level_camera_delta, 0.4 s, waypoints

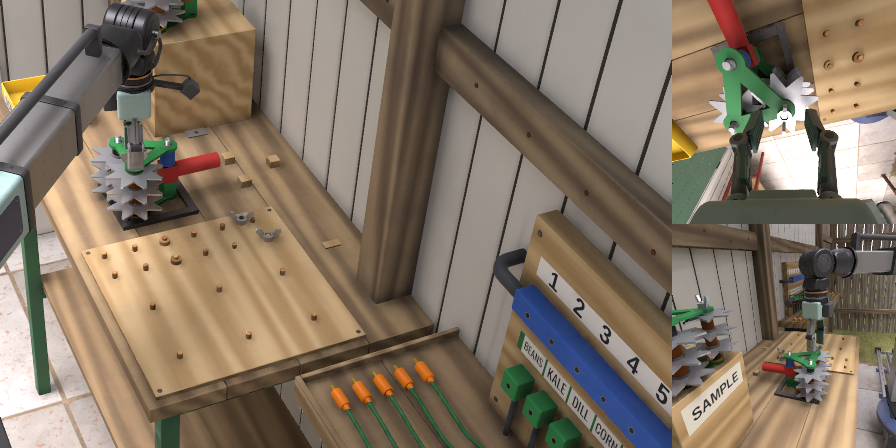R -232 1077 1524, 0 100 0, 24 0 -97, 51. Base. Camera 1184, 6 62 79, 100 -10 0

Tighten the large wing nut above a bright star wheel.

R500499500500374500500 B500500500
